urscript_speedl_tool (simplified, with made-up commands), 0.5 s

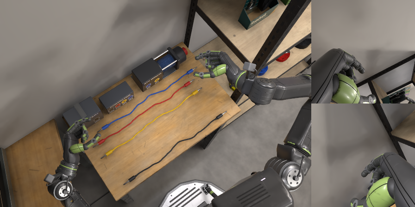R 145 907 473, -93 37 8, 14 14 98, 32, tips 15 14 124, 15 77 125, 6 44 74, -10 40 66, -21 39 60. L -205 999 286, 82 -21 53, 54 1 -84, 32, tips 15 -14 124, 15 -77 125, 6 -44 75, -10 -40 66, -21 -39 60. Base. Camera 1408, 1 94 35, 100 -1 0

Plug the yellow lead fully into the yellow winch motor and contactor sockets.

right: speedl(in_tool([-0.045, -0.027, 0.076, 0.62, 0.01, 0.36]), a=5)
right: rq_move(255)
right: set_thumb([0.002, 0.034, -0.006])
right: set_index([0.003, -0.032, -0.007])
right: set_middle([0.000, 0.000, -0.002])
right: set_ring([0.000, 0.000, -0.002])
right: set_little([-0.001, 0.000, -0.003])
left: speedl(in_tool([-0.078, -0.001, -0.012, -0.15, 1.03, -0.63]), a=5)
left: rq_move(255)
left: set_thumb([0.002, -0.034, -0.007])
left: set_index([0.003, 0.033, -0.008])
left: set_middle([0.000, 0.000, -0.004])
left: set_ring([0.000, 0.001, -0.003])
left: set_little([-0.002, -0.001, -0.003])
set_base([0.000, 0.000, 0.000])
